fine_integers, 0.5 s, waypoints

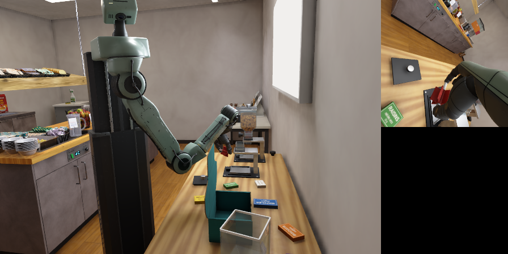R -19 549 189, 0 35 -94, -100 -1 0, 49, tips 20 12 149, 20 105 150, 8 54 76, -13 51 67. Base. Camera 1110 -346 607, -84 51 -19, 52 85 -4
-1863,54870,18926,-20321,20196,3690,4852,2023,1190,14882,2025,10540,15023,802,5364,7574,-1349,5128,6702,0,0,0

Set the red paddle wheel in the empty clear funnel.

-5499,66899,27357,-24271,13953,7638,3325,2130,2815,14771,2127,8871,15007,802,5366,7565,-1346,5089,6724,1,0,-3
